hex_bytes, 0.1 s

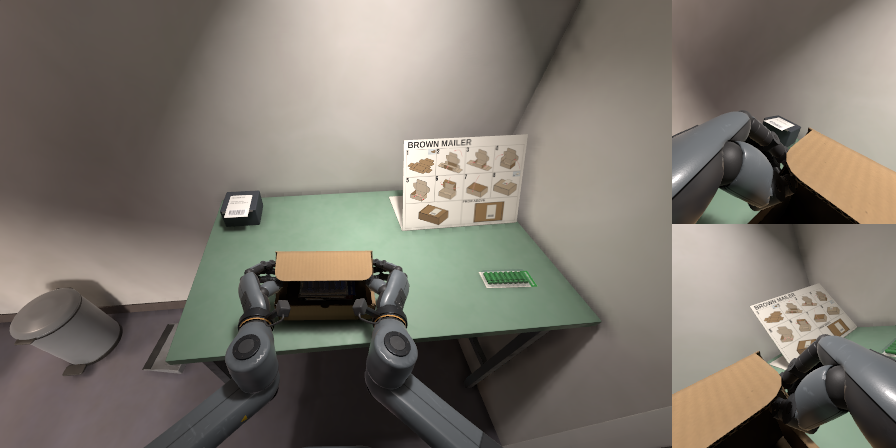R 86 516 367, -43 48 77, 79 -22 57, 4, tips 19 39 123, 25 62 128, 6 55 126, -13 47 120. L -138 515 360, 40 48 78, 81 21 -54, 3, tips 18 -39 123, 25 -62 126, 6 -56 125, -13 -48 120. Base. Head -1 45. Camera 653, 0 70 71, 100 0 0

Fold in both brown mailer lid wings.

800800800800800800FF9800800800800800800800800800800800800800800800800800800F8D80183580E8007BF80D8007E680E8027F2802800800800800800
